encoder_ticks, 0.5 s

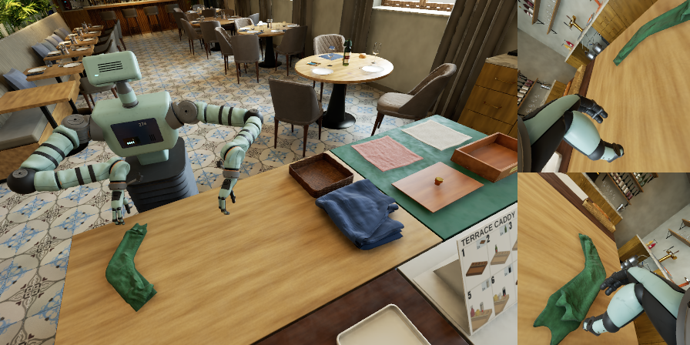R joints 82 43 -89 135 84 -130 171, 387 -93 98, 8 -2 -100, 97 -25 8, 52, tips 12 7 105, 18 72 105, 3 71 105. L joints 41 80 -33 108 95 -63 13, 513 330 152, 8 11 -99, -79 61 1, 48, tips 12 -9 105, 18 -70 105, 4 -70 105. Torso joints 243. Base. Camera 1218 313 853, -77 16 -62, 25 97 -6
2982,2543,1031,3586,2999,567,3997,52,12,7,105,18,72,105,3,71,105,2513,2959,1675,3276,3134,1330,2197,48,12,-9,105,18,-70,105,4,-70,105,243,0,0,2048

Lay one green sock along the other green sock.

2884,2474,1047,3513,2945,500,4019,52,12,7,105,18,71,105,3,72,105,2513,2959,1675,3276,3133,1330,2197,49,12,-9,105,18,-70,105,4,-69,105,243,0,0,2048
